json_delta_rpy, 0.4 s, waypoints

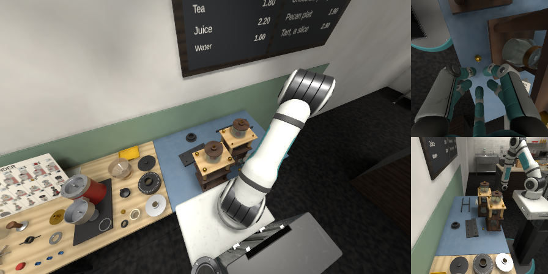R 276 -273 118, 24 -3 -97, 41 -90 13, 32, tips 0 -24 147, 23 -8 147, 14 19 146, -14 20 146, -23 -7 146. Base. Head -25 52. Camera 9 153 972, 56 -26 -79, -42 -91 0

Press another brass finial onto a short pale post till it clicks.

{"arm": {"position": {"x": 22.1, "y": 9.7, "z": -52.1}, "rotation": {"roll": 2.5, "pitch": -1.1, "yaw": -7.7}, "thumb": {"thumb_x": 0.0, "thumb_y": 0.5, "thumb_z": -0.7}, "index": {"index_x": -0.1, "index_y": 0.0, "index_z": 0.0}, "middle": {"middle_x": 0.0, "middle_y": -0.3, "middle_z": -0.3}, "ring": {"ring_x": -0.4, "ring_y": -0.3, "ring_z": -0.2}, "little": {"little_x": 0.5, "little_y": 0.0, "little_z": -0.4}}}
